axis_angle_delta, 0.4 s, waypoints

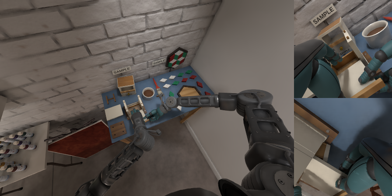R 414 -85 65, -4 100 -1, -5 -2 -100, 2, tips 15 38 124, 21 55 125, 7 55 125, -10 43 56. L 416 -49 97, 26 -3 -97, -97 0 -26, 96, tips 15 12 123, 21 -106 124, 4 -106 125, -13 -107 121. Camera 220 -24 736, 44 -18 -88, -38 -93 0

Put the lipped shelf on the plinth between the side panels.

right position: -0.5 -0.3 -0.2; rotation: 0.04 -0.90 -0.43 5.1; gripper: 0.0; thumb: 0.5 3.7 -2.1; index: -0.2 -1.9 -0.9; middle: -0.3 -1.9 -1.1; ring: 0.0 0.0 0.0
left position: -0.3 -0.2 0.1; rotation: 0.28 -0.96 0.07 5.4; thumb: 0.0 0.0 0.0; index: 0.0 0.0 0.0; middle: 0.0 0.0 0.0; ring: 0.0 0.0 0.0
